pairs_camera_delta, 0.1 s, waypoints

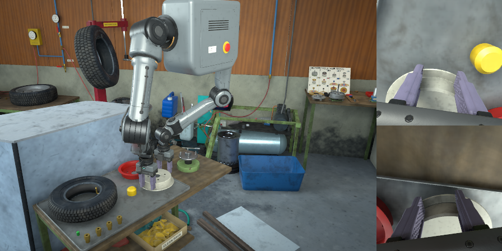R -127 241 1594, 1 93 36, 91 14 -40, 50. L -199 295 1452, 0 94 34, -90 -14 40, 51. Base. Camera 837, -1 -94 -35

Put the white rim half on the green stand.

R: position x=+6 y=-39 z=-9 rotation rx=+0.0 ry=+0.0 rz=+0.7 grip=-1 | L: position x=+10 y=-43 z=+2 rotation rx=+0.7 ry=+0.2 rz=-0.2 grip=-1 | base forward=+0 left=+0 turn_left=+0.0
